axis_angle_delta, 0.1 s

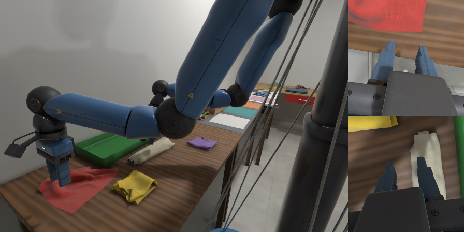R 458 97 110, 3 37 -93, 100 -3 2, 33. L 492 429 110, 0 0 -100, -100 -3 0, 34. Base. Camera -2 626 456, 50 -80 -32, -84 -54 4

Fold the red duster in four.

right position: 1.0 2.6 0.8; rotation: -0.53 -0.07 0.84 4.7
left position: -0.4 -0.4 0.8; rotation: -0.01 0.01 1.00 1.0
base: 0.0 0.0 0.0
